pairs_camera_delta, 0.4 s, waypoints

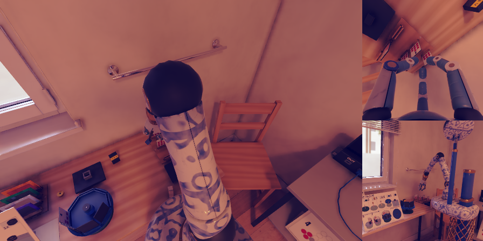R -125 62 810, -15 46 88, -70 -67 23, 20, tips 0 -18 146, 15 9 147, -15 9 146. Base. Head -29 46. Camera 1548, 0 -69 -72

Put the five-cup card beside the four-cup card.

position x=+64 y=-32 z=+73 rotation rx=-7.1 ry=+9.4 rz=+8.3 thumb thumb_x=+0 thumb_y=+0 thumb_z=+0 index index_x=+0 index_y=+0 index_z=+0 middle middle_x=+0 middle_y=+0 middle_z=+0 | base forward=+0 left=+0 turn_left=+0.0
